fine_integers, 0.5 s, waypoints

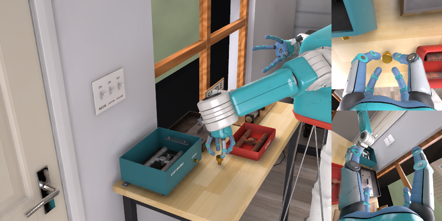R 341 -11 349, 34 94 -7, 94 -33 9, 126, tips 0 -73 123, 72 0 123, 0 72 123, -72 0 123. L 325 319 55, 0 1 -100, 78 -63 -1, 38, tips 0 26 123, 26 0 123, 0 -26 123, -26 0 123. Base. Camera -396 1367 824, 62 -66 -42, -74 -67 -4
34097,-1101,34937,-14874,-11501,-14799,12610,0,-7256,12322,7237,0,12328,0,7236,12328,-7237,0,12328,32452,31855,5536,-28240,-13541,-57,3835,0,2581,12317,2596,0,12295,0,-2595,12288,-2586,0,12334,0,0,0

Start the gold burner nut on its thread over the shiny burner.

34123,-1099,34929,-14880,-11489,-14793,12610,0,-7253,12323,7235,0,12329,0,7235,12329,-7236,0,12328,32600,31841,3350,-28249,-13525,-57,3370,0,2181,12317,2196,0,12295,0,-2195,12288,-2086,0,12334,24,0,-1
